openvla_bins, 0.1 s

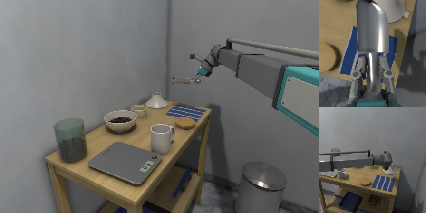R 179 -136 1085, -59 66 48, 20 -45 87, 17. Camera 458, 1 -93 -37

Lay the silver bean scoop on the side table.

129 135 130 129 127 130 1
